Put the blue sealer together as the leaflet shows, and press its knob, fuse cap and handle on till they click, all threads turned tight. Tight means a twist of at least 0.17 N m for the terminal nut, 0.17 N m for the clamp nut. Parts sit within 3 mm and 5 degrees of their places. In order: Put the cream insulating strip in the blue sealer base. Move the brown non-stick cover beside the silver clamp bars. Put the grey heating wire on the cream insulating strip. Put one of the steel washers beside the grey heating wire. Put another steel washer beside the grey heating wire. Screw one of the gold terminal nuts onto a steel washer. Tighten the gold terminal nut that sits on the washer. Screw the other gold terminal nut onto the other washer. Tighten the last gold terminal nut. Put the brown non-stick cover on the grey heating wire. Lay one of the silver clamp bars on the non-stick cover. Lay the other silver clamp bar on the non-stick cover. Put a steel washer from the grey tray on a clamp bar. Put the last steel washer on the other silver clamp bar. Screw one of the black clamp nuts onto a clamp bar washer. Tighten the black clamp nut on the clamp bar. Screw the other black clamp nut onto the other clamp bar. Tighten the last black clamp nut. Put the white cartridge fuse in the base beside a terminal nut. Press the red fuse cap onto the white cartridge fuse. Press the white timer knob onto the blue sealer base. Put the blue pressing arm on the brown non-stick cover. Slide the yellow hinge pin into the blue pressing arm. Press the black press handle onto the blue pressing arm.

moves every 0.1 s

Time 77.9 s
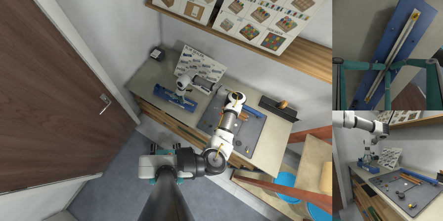C568 R527764380497600498449497414013t500487667i511507667m489506667e597668329

R500484499
R500479500
R499484499t500501500
hold
hold
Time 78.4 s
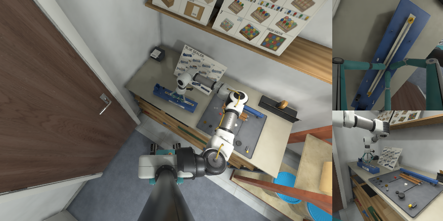C568 R527759380497600498449497414013t500487668i511507667m489506667e598666329

hold
R510495497500501500500t500497500i503502500m497502500
R524492494500502500500
R545496491500503500500
R561503487500504499500t500499500
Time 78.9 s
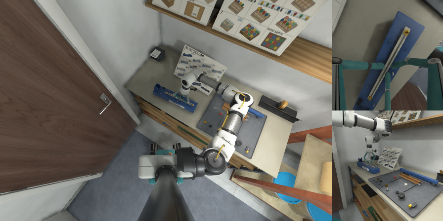C568 R538758378497600498447497415019t500484668i514509667m486508667e604665325

R571509486500504499500e545497462
R574511485500505499500e543497460
R575511485500505499500e541497457
R574512484501505499500e537499457
R574513484501504499500
